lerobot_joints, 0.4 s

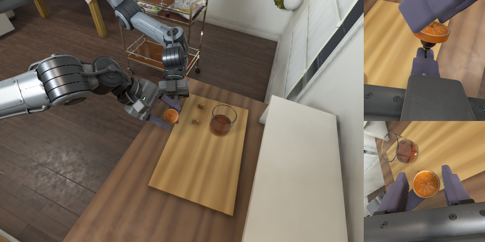R joints 42 32 -39 96 -53 -42 -58, 649 -127 153, 66 32 -68, -14 -83 -53, 53. L joints 39 3 -28 63 -50 -21 7, 647 -90 97, 39 -78 -50, -92 -32 -21, 1. Torso joints 448. Camera 791 -435 582, -19 57 -80, 91 40 6
{"right_j1.pos": 42.3, "right_j2.pos": 32.4, "right_j3.pos": -38.6, "right_j4.pos": 95.7, "right_j5.pos": -52.9, "right_j6.pos": -42.4, "right_j7.pos": -57.8, "right_grip.pos": 56, "left_j1.pos": 39.5, "left_j2.pos": 3.0, "left_j3.pos": -28.5, "left_j4.pos": 63.1, "left_j5.pos": -50.2, "left_j6.pos": -20.9, "left_j7.pos": 7.2, "left_grip.pos": 2, "t1.pos": 447.8}

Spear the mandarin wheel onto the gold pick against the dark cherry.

{"right_j1.pos": 42.7, "right_j2.pos": 32.8, "right_j3.pos": -38.0, "right_j4.pos": 96.3, "right_j5.pos": -54.5, "right_j6.pos": -42.3, "right_j7.pos": -56.6, "right_grip.pos": 14, "left_j1.pos": 39.4, "left_j2.pos": 3.0, "left_j3.pos": -28.5, "left_j4.pos": 63.2, "left_j5.pos": -50.2, "left_j6.pos": -20.9, "left_j7.pos": 7.2, "left_grip.pos": 0, "t1.pos": 447.8}
